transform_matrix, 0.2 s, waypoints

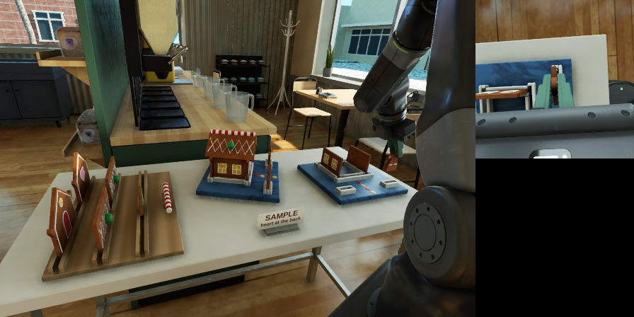R 324 -458 138, -15 -43 -89, -95 32 0, 8. Base. Camera 44 390 429, 71 -57 -41, -61 -79 4
matrix: -0.286 -0.947 -0.148 0.324 -0.843 0.322 -0.431 -0.458 0.455 0.002 -0.890 0.138; gripper: 0.008
base: 0.000 0.000 0.000

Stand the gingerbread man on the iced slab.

matrix: -0.304 -0.940 -0.156 0.318 -0.838 0.342 -0.426 -0.471 0.453 0.001 -0.891 0.112; gripper: 0.007
